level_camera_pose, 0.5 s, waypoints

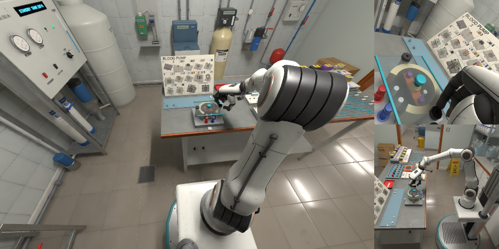R 230 565 621, -4 100 4, -66 -5 75, 15, tips 25 42 155, 24 95 158, 9 62 105, -14 57 94, -30 55 85. Base. Camera 671, 0 77 64, 100 0 0
R557641405496600504434495575015t500500500i500500500m500500500r500500500l500500500 B500500500

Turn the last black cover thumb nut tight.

R555642407497600504434495575014i500496498l500501500 B500500499
